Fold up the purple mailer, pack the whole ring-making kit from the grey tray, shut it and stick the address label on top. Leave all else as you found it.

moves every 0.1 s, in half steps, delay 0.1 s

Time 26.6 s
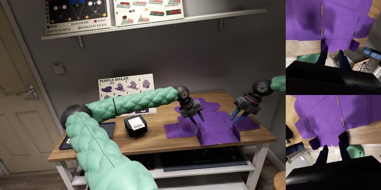C527 R608644428456590504589544492035e722556346 L559644432545589497589455492034e420587383

R558516616497500468500e426490575 L464518625503500532500e575480546
R557516610498500469500e422500577 L466516619504500531500e579484544
R554522608498500469500e417506578 L466520615506500529500e586492545
R550534603499500472500e413520580 L467532610504500528500e589504544
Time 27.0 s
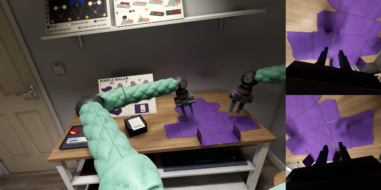C527 R620649453477597501597523492035e709552359 L552649459523597498597477492034e432581391

R536558579500500480500e428542569 L478558586503500520500e578524536
R518572549e449550552 L490574553503500510500e559540524
R507552520501500496500e466542535 L496552522502500504500
R501518506 L499518504
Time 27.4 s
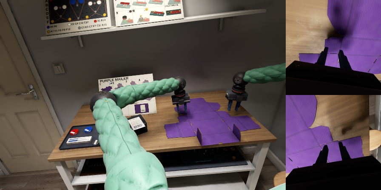C527 R627662471490600500599509492035e696557371 L547662478509600499599491491034e445584397

hold
hold
hold
hold
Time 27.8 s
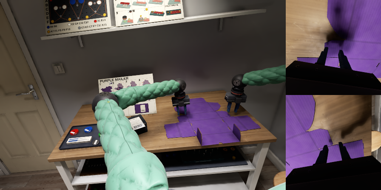C527 R627662471491600500599509492035e696557371 L547662477509600499599491491034e446584397

R500502500 L500502500
R500500500 L500502500
R501498498
hold
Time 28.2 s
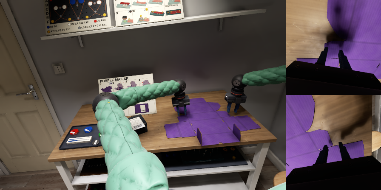C527 R628663471491600500599509492035e696558371 L547663478509600499599491491034e446585398

hold
hold
R490508507500494500500 L490508490500494500500
R482518517500488500500 L480518483500488500500
